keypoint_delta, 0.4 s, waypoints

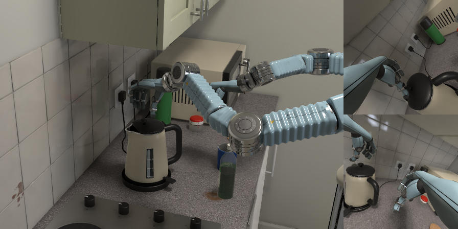R 158 699 1582, -24 94 -24, -71 0 70, 55, tips 16 51 128, 25 122 127, 6 122 127, -11 123 122, -28 125 106. L -59 662 1494, -19 98 -9, 60 5 -79, 54, tips 16 -51 128, 25 -121 127, 6 -122 127, -11 -122 122, -28 -124 106. Camera 943, 2 41 91, 100 -4 0

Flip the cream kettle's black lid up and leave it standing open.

R473591507461483481478483471t500508500i500495500m500497500r500499500l500499500 L500501500493499509506500492t500492500i500504500m500503500r500502500l500502500
